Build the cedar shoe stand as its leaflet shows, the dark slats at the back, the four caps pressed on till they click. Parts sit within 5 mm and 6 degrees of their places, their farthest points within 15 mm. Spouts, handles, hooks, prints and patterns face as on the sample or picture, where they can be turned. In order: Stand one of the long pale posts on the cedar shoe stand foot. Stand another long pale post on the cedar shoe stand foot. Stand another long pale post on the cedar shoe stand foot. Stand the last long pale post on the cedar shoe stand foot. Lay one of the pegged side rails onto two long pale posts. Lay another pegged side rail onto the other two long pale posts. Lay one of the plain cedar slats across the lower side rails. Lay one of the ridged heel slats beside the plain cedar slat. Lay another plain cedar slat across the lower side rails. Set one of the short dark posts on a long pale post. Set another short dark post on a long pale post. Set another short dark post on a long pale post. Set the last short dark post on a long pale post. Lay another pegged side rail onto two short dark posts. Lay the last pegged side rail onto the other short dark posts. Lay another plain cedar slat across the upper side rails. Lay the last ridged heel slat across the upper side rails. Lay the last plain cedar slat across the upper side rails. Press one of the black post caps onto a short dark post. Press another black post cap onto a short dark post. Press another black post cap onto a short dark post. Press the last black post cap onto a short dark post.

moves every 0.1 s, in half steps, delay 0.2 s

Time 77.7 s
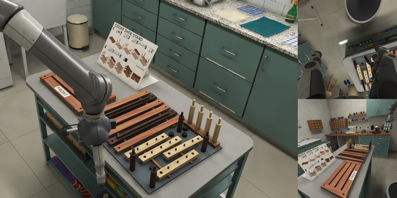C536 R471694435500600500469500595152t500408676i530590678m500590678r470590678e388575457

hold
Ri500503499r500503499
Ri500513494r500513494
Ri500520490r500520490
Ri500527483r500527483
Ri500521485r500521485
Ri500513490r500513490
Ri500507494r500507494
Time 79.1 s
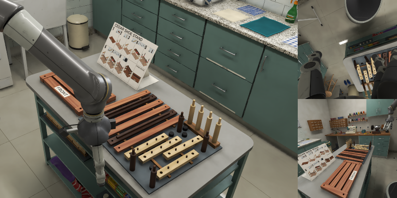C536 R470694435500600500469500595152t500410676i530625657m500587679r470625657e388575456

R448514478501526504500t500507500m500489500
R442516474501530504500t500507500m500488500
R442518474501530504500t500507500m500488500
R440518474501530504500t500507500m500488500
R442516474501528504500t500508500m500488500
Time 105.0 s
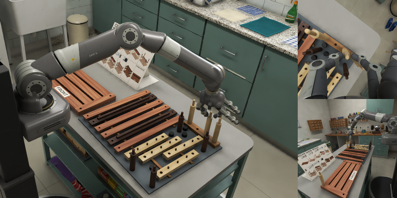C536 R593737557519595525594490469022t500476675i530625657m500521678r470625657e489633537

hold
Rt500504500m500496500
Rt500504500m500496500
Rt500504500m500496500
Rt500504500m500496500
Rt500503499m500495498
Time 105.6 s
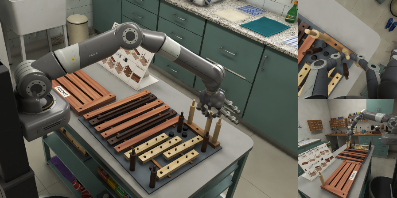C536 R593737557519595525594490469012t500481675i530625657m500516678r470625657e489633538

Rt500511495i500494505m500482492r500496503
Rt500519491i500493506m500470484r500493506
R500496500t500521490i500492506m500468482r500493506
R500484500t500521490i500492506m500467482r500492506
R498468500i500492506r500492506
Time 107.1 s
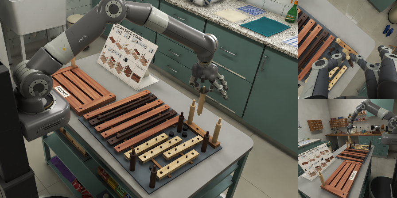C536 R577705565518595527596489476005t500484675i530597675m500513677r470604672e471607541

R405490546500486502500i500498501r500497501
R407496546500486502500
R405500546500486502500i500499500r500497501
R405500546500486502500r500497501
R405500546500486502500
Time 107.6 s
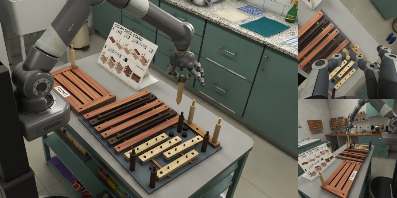C536 R549700579514595529599489490005t500484675i530595676m500513677r470597675e450590542

R405502546500486502500
R405502546500486502500
R408502544500484502500e451480499
R408502544500486502500e453484497
R405502546500486502500
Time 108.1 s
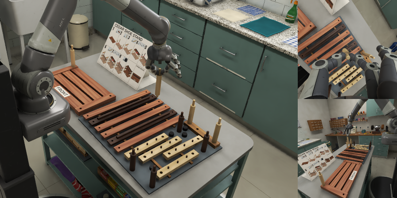C536 R525701590510595530599489502005t500484675i530595676m500513677r470595676e439583540

R405502546500486500500
R408502544500486500500
R407502546500486502500
R407500546500486502500
R406502544500486502500
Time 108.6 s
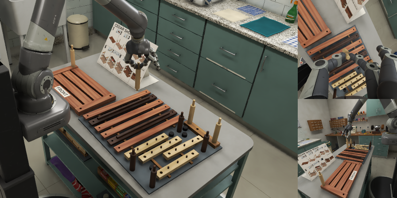C536 R496701604505595531598489517005t500484675i530595676m500513677r470595676e425578538

R405502546500486500500
R405502546500486500500
R407500546500486502500
R408502544500486502500
R408502544500486500500
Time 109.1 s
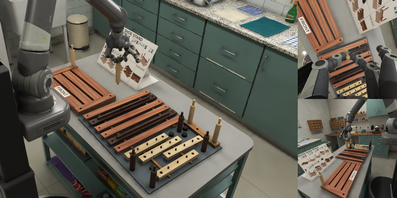C536 R470702617501595531595489530005t500484675i530595676m500513677r470595676e417576537

R405502546502486500500
R405502546501486502500
R408502544500486502500e469504518
R408502544500486500500
R405500546502486500500
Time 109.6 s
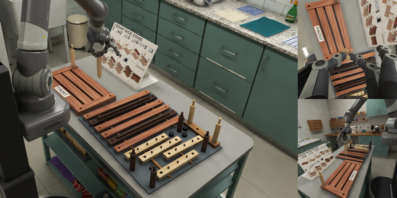C536 R446703629497595531590490541005t500484675i530595676m500513677r470595676e411577538

R407502546502486500500
R408502544500486500500
R405502546500486500500
R405502546500486500500
R408500544502486500500
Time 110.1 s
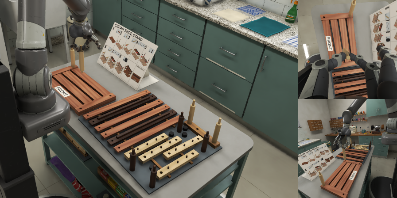C536 R417703643492595530583490554005t500484675i530595676m500513677r470595676e401580546

R408500544501486502500
R408502544500486502500
R405506546500486500500
R405510546502486500500
R410518543502486500500
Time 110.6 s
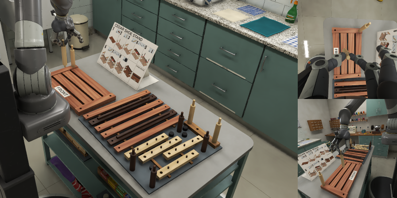C536 R394704655488595529576490564005t500484675i530595676m500513677r470595676e395584552

R414528542502488500500
R419546541502488500500
R428562535502490500500
R449572523501492502500e472548543
R470572514e479544536
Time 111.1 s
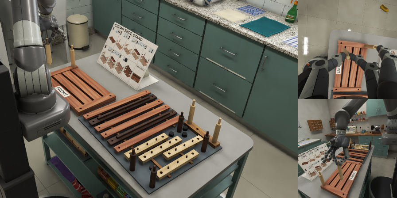C536 R369711667485595527568490573005t500484675i530595676m500513677r470595676e386594564

R490558506502498500500e492530525
R498540500e500518516
R502518499
R502504499
hold
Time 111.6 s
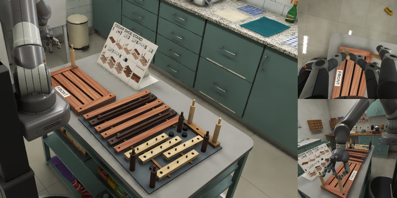C536 R360728671484595526564490576005t500484675i530595676m500513677r470595676e381605573

hold
R500504498
R497508493
R497510493
R497510493
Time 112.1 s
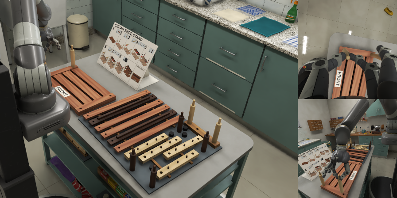C536 R361729671484595527564490576005t500484675i530595676m500513677r470595676e381605573

R499510496
R499510498
R500510498
R500510498
hold
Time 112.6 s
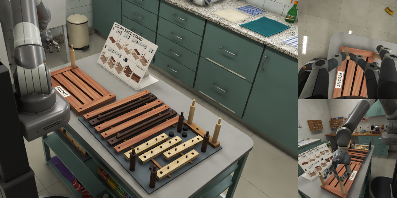C536 R360732669484595527564490576005t500484675i530595676m500513677r470595676e381606574

hold
hold
R500512500
R500520502499500498500
R500526502
R500532498
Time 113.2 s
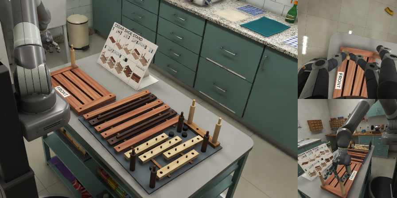C536 R360734669484595527564489576005t500484675i530595676m500513677r470595676e380607574

R500536498
R500538498
R500538498
R501540496
R501542496
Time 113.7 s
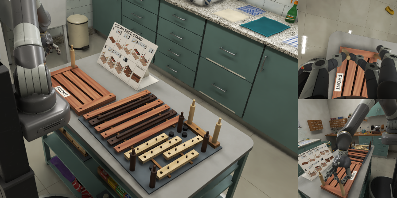C536 R360737670484595528564489576005t500485674i530595676m500513677r470595676e380609576

hold
hold
R500520498496500499500t500510496m500482493
R502504500498500500500t500499500m500499500
R501500502500500500500t500498500m500501500
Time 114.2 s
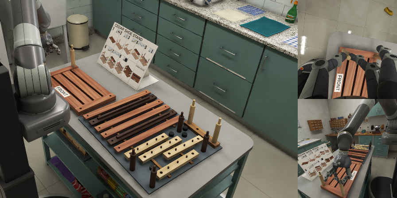C536 R360737670485595528564488576005t500485674i530595676m500514676r470595676e380609576

R502498500t500498500m500502500
R500486500t500497500m500503500
R500470500
R502450500
R509440496500502500500t500498500i500507497m500502500r500507497
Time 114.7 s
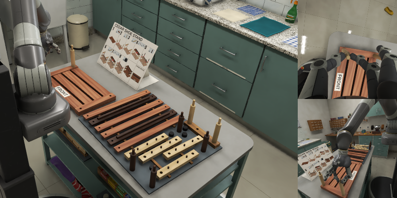C536 R360734670485595528564488576013t500481674i530595676m500517677r470595676e380607574

R535448481500504500500t500497501i500517491m500503501r500518490
R563462465500508500500t500497501i500517490m500503501r500520488
R586476458500512500500t500497501i500516489r500518488
R593488454500512500500i500514489r500513491
R593498452498512500500t500498501i500511492r500508493
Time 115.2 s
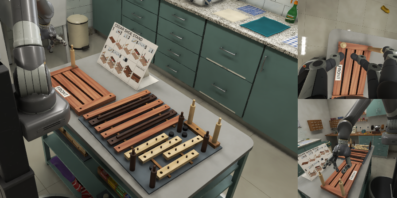C536 R370722665486595529568488572019t500478675i530611668m500520678r470613666e384598567

R595500452498514500500i500507495m500501500r500505496
R598500451498514500500i500503498
R596500450498512500500
R594500450500512500500
R593500452500514500500i500501499
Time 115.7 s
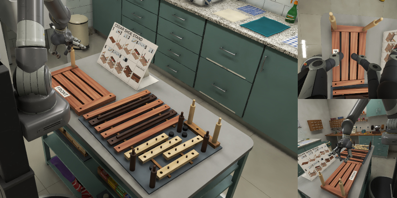C536 R396721651490595530576488563022t500476676i530624658m500522678r470625657e396589559

R595500452498514500500
R595500452498512500500
R596500450498512500500i500502498
R596500450498514500500
R595500452500514500500e531492481
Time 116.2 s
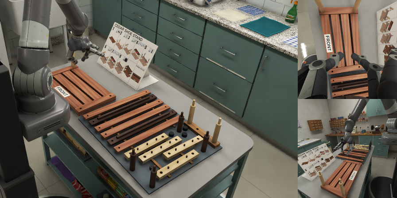C536 R423721638493595531584488553022t500476676i530623658m500522678r470624657e408583552

R595500452500512500500
R595500452498512500500
R595500452498514500500
R595500452500514500500
R596498450500512500500
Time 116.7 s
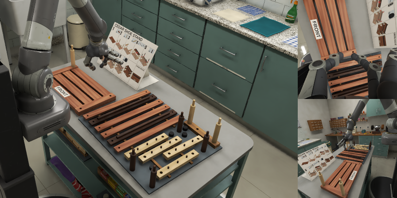C536 R449721624497595531590489543022t500476676i530623659m500522678r470624657e418581546

R596500450500512500500
R595500452500514500500
R593500452498514500500
R593500452499514498500
R595500452500512498500
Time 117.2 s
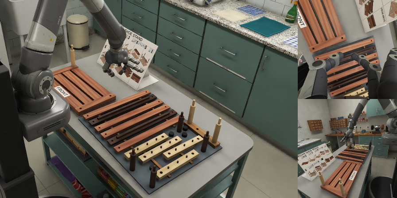C536 R476721610501595532595489531022t500476676i530623659m500522678r470624657e429581542

R596500450500512500500
R596500450500514500500
R595498452500514500500
R595500452500514500500
R595500452500512500500e536518502
